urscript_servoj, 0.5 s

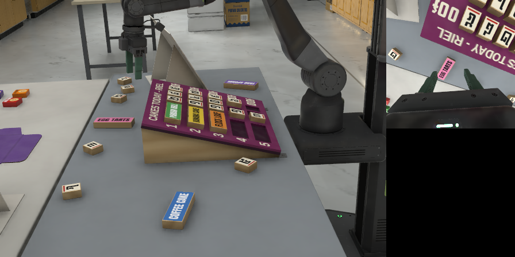R joints -11 41 54 -1 80 -16, 681 49 983, 9 0 -100, -46 89 -4, 66. Torso joints 346. Base. Camera 461 1640 1424, 2 -93 -38, -100 0 -5
servoj([-0.1887, 0.7137, 0.9386, -0.0155, 1.4020, -0.2859])
rq_move(102)
set_torso([0.346])
set_base([0.000, 0.000, 0.0000])

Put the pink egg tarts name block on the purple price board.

servoj([-0.1631, 1.0163, 0.5904, 0.0004, 1.5216, 0.1937])
